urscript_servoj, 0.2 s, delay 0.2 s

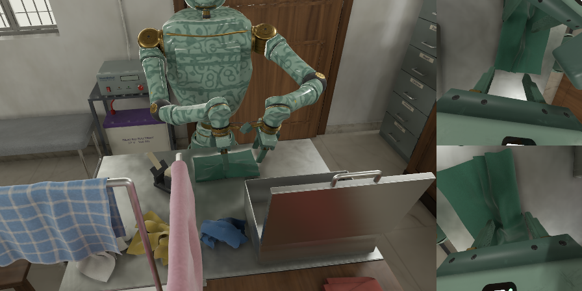R joints 57 -4 -53 79 79 -128 10, 508 51 53, 13 9 -99, 99 5 14, 66. L joints 73 36 -65 87 123 -115 -1, 514 170 94, -15 -24 -96, -98 -6 17, 59. Torso joints 293. Base. Camera 1381 25 769, -81 0 -59, 3 100 -3
servoj([0.9980, -0.0767, -0.9210, 1.3817, 1.3803, -2.2380, 0.1693]) # right
rq_move(103) # right
servoj([1.2812, 0.6298, -1.1339, 1.5224, 2.1481, -2.0015, -0.0117]) # left
rq_move(117) # left
set_torso([0.293])
set_base([0.000, 0.000, 0.0000])

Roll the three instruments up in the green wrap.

servoj([1.0706, -0.1410, -0.8890, 1.1891, 1.4969, -2.3029, 0.1557]) # right
rq_move(96) # right
